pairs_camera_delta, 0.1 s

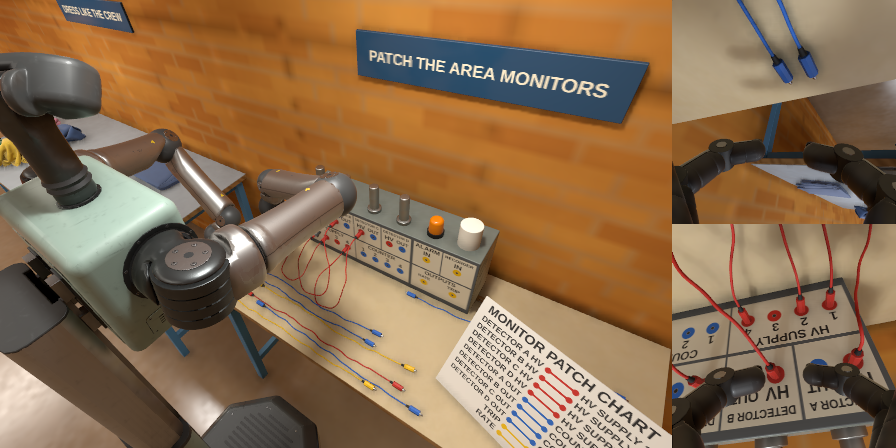R -86 14 1268, 42 28 86, -73 -46 50, 27, tips 0 -23 129, 23 101 131, 0 22 131, -23 102 130. L -377 84 1373, -4 21 98, -91 39 -12, 27, tips 0 23 129, 23 -101 131, 0 -21 131, -23 -102 130. Base. Camera 1071, -9 -73 -68

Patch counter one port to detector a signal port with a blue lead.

R: position x=+21 y=+17 z=-44 rotation rx=+0.5 ry=+8.8 rz=+6.7 grip=-1 thumb thumb_x=+0 thumb_y=+0 thumb_z=+0 index index_x=+0 index_y=+2 index_z=-1 middle middle_x=+0 middle_y=+0 middle_z=+0 ring ring_x=+0 ring_y=+2 ring_z=-2 | L: position x=+0 y=+10 z=+5 rotation rx=+0.2 ry=-1.1 rz=-1.8 grip=-1 index index_x=+0 index_y=-2 index_z=-2 middle middle_x=+0 middle_y=+0 middle_z=+0 ring ring_x=+0 ring_y=+0 ring_z=+0 | base forward=+0 left=+0 turn_left=+0.0
